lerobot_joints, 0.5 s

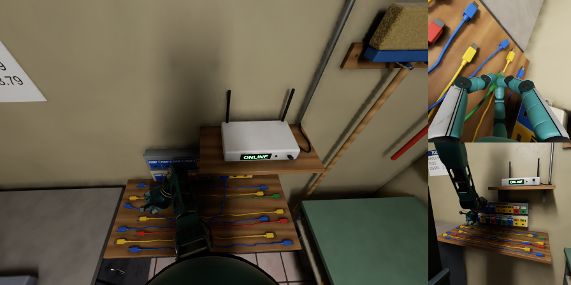R joints -17 26 64 37 -104 -2, 493 278 952, 25 66 -71, 94 3 35, 6, tips 0 -16 151, 2 1 150, -13 8 152. Torso joints 834. Base. Camera 111 -1 1732, 68 -2 -73, -3 -100 0
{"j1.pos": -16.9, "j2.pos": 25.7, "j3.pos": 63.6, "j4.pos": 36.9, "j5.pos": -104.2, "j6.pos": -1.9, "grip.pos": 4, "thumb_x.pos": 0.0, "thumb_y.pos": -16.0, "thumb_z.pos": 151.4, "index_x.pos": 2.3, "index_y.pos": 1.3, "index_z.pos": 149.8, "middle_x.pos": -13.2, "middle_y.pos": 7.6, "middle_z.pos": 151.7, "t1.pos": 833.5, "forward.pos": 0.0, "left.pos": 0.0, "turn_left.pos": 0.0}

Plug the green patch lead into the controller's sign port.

{"j1.pos": -8.5, "j2.pos": 13.0, "j3.pos": 85.0, "j4.pos": 42.7, "j5.pos": -100.4, "j6.pos": 11.8, "grip.pos": 0, "thumb_x.pos": -1.0, "thumb_y.pos": -3.0, "thumb_z.pos": 144.4, "index_x.pos": -1.7, "index_y.pos": -2.6, "index_z.pos": 146.9, "middle_x.pos": 1.8, "middle_y.pos": -6.4, "middle_z.pos": 140.7, "t1.pos": 833.6, "forward.pos": -0.1, "left.pos": 0.0, "turn_left.pos": 0.0}
